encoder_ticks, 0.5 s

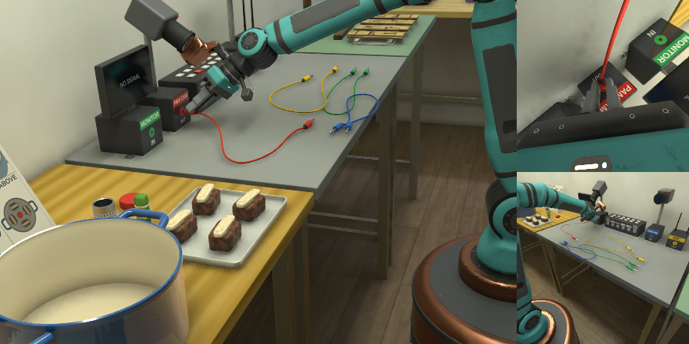R joints -33 7 106 44 23 -14, 711 488 911, 48 62 -62, -37 78 50, 12. Camera -570 1464 1439, 67 -62 -41, -70 -71 -6
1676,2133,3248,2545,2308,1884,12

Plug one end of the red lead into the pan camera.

1678,2149,3230,2544,2306,1883,0
